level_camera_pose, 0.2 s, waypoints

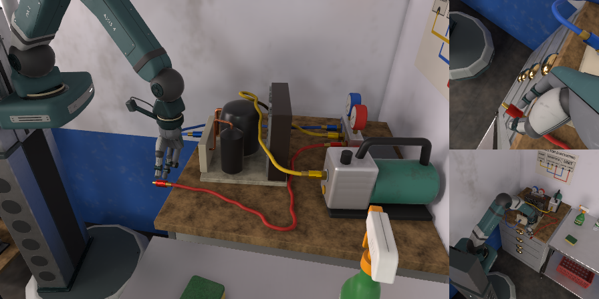R -173 481 656, -27 80 -53, 28 60 75, 12, tips 15 27 125, 15 65 127, 6 43 74. Base. Camera 735, -1 53 85, 100 2 0
R457620414473580447528560575012t500500500i500500500m500500500 B500500500

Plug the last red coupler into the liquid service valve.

R458621414482580443521560577020t500496499i499508499
